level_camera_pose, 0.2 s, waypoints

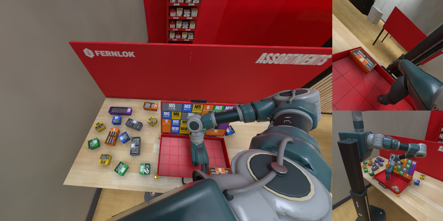R 168 624 109, 3 99 -16, 16 -16 -97, 73, tips 15 3 124, 23 91 126, 6 91 126, -10 40 66, -22 39 60. Base. Head -20 55. Camera 712, -1 82 57, 100 1 0
R542656277503599484516484403073t500500500i500500500m500500500r500500500l500500500 B500500500 E500500

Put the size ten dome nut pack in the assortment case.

R541656277503599484516484403073 B500539471
